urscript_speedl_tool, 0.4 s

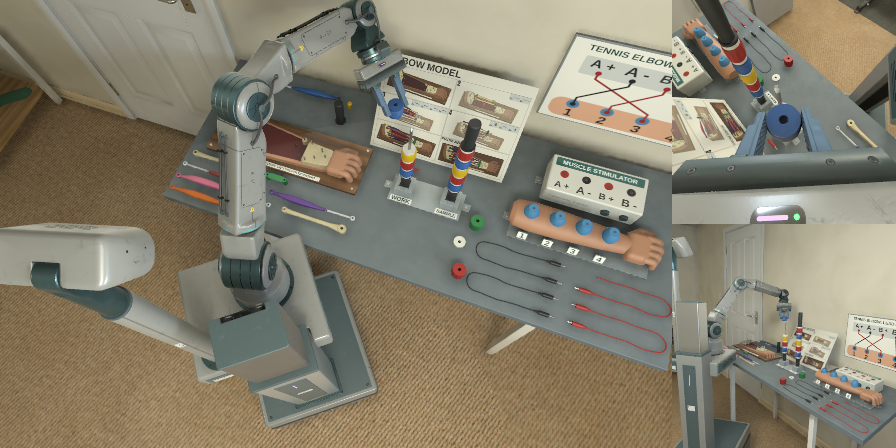R 68 968 713, 37 71 -59, -85 0 -53, 40. Base. Camera 1324, -7 92 39, 100 8 0

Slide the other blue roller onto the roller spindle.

speedl(in_tool([0.034, -0.014, 0.006, 0.04, -0.01, -0.04]), a=5)
rq_move(186)
set_base([0.000, 0.000, 0.000])
